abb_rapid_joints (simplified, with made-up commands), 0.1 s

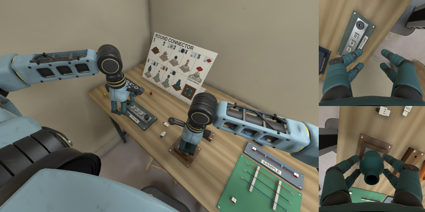R joints 82 15 -91 108 81 -89 88, 355 26 880, 0 0 -100, 100 8 0, 53, tips 19 -35 131, 19 35 131, -19 34 131, -19 -35 131. L joints -21 97 24 133 97 -88 62, 347 313 950, 0 0 -100, -96 -29 0, 40, tips 18 28 131, 19 -28 131, -19 -28 131, -19 28 131. Torso joints 659. Base. Camera 122 37 1354, 57 29 -77, 45 -89 0
T_ROB_R: MoveAbsJ [81.7,15.2,-90.8,107.9,81.3,-89.3,88.2], v10, fine, tool0;
T_ROB_R: g_MoveTo 53.5;
T_ROB_R: Set_thumb [18.9,-34.8,130.6];
T_ROB_R: Set_index [18.6,34.8,130.8];
T_ROB_R: Set_middle [-18.6,34.4,130.7];
T_ROB_R: Set_ring [-18.6,-34.9,131.0];
T_ROB_L: MoveAbsJ [-20.6,97.1,23.8,132.6,96.9,-87.8,62.2], v10, fine, tool0;
T_ROB_L: g_MoveTo 39.6;
T_ROB_L: Set_thumb [18.3,27.8,131.1];
T_ROB_L: Set_index [18.6,-28.0,131.3];
T_ROB_L: Set_middle [-18.6,-28.0,131.2];
T_ROB_L: Set_ring [-18.6,28.0,131.0];
Set_torso [658.8];
Set_base [0.0,0.0,0.0];

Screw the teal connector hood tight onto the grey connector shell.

T_ROB_R: MoveAbsJ [83.3,15.1,-92.3,107.7,82.7,-88.0,49.3], v80, fine, tool0;
T_ROB_R: g_MoveTo 53.3;
T_ROB_R: Set_thumb [19.0,-34.8,130.6];
T_ROB_R: Set_index [18.6,34.9,130.8];
T_ROB_R: Set_middle [-18.6,34.5,130.6];
T_ROB_R: Set_ring [-18.6,-35.2,131.0];
T_ROB_L: MoveAbsJ [-20.5,97.1,23.9,132.6,96.9,-87.9,62.2], v10, fine, tool0;
T_ROB_L: g_MoveTo 39.2;
T_ROB_L: Set_thumb [18.3,27.6,131.1];
Set_base [0.0,-0.1,0.0];
